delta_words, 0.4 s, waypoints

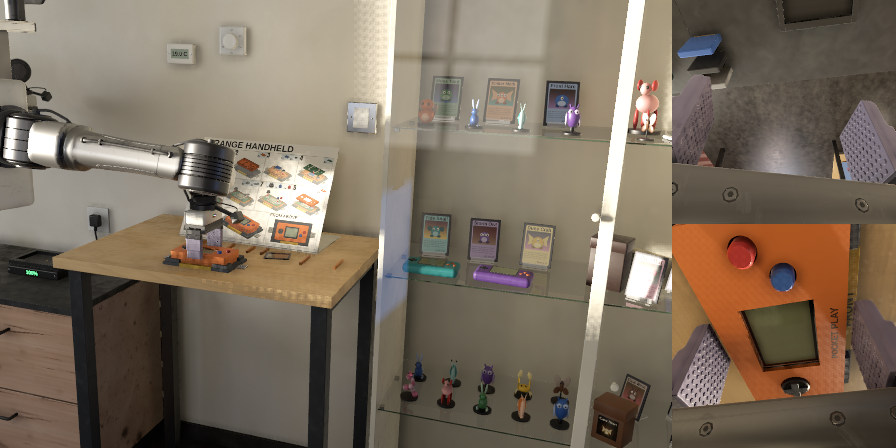R -310 489 1632, 0 100 0, -31 0 -95, 90. L -948 264 2092, 0 100 0, 81 0 -58, 94. Base. Camera 527, 1 25 97, 100 -3 0

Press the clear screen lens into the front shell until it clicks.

R right 10 up 20 away 5 close 26 L right 0 B500500500
